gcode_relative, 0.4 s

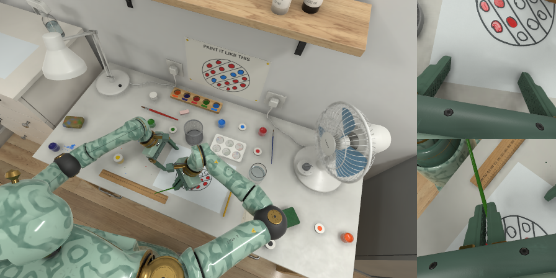R 412 -158 812, -36 41 -84, 75 66 0, 5. L 536 -87 766, -11 -54 -84, -98 20 0, 96. Base. Camera 192 -323 1700, 45 9 -89, 22 -98 1

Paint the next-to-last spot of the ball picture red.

T1 G91 G1 X0.5 Y-0.4 Z-4.6 A0.0 B0.0 C0.0 S0.4
